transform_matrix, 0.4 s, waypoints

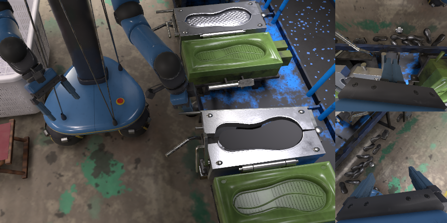R 482 12 843, 44 45 -78, 70 -71 -1, 94. L 532 415 820, 5 31 -95, -98 17 0, 5. Camera 1068 266 1661, -53 8 -84, 15 99 0
right matrix: 0.558 0.704 0.439 0.482 0.544 -0.710 0.447 0.012 0.627 -0.011 -0.779 0.843; gripper: 0.094
left matrix: -0.167 -0.985 0.051 0.532 -0.936 0.174 0.306 0.415 -0.311 0.004 -0.951 0.820; gripper: 0.005

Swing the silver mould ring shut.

right matrix: 0.558 0.704 0.439 0.482 0.544 -0.710 0.448 0.011 0.627 -0.011 -0.779 0.843
left matrix: -0.167 -0.984 0.056 0.564 -0.936 0.176 0.305 0.404 -0.310 -0.001 -0.951 0.822; gripper: 0.007
